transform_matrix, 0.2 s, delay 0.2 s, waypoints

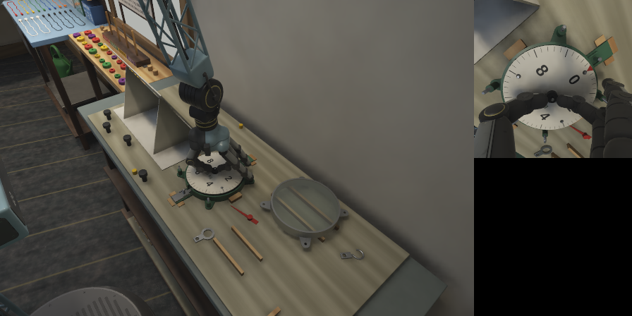R 633 -30 51, 8 -5 -100, 76 -64 9, 14, tips 0 -21 158, 30 99 175, 0 16 160, -30 105 172. Camera 268 -574 722, 46 56 -69, 78 -63 1
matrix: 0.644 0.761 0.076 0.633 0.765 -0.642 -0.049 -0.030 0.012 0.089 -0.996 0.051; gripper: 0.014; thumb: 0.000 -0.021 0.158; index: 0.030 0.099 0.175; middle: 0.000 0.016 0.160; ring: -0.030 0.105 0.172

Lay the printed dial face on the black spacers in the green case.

matrix: 0.644 0.761 0.077 0.633 0.765 -0.642 -0.049 -0.030 0.012 0.090 -0.996 0.051; gripper: 0.015; thumb: 0.000 -0.022 0.158; middle: 0.000 0.017 0.161; ring: -0.030 0.106 0.171
